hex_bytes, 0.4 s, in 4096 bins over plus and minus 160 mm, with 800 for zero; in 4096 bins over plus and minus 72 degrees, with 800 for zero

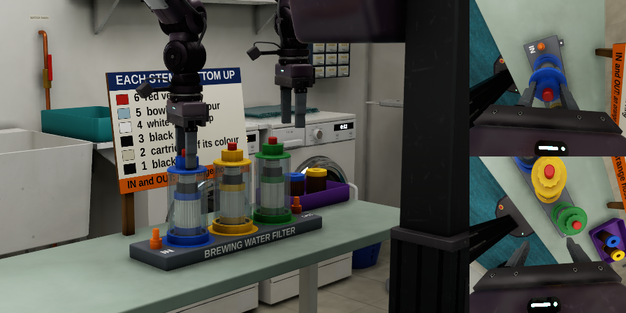R 125 172 1525, 0 100 0, -27 0 96, 76. L -99 241 1419, 0 100 0, -38 0 92, 47. Base. Camera 1218, 0 16 99, 100 0 0

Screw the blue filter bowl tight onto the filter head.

8037FD7FF8008008004FB80680B8008047FE74EAC6800800800
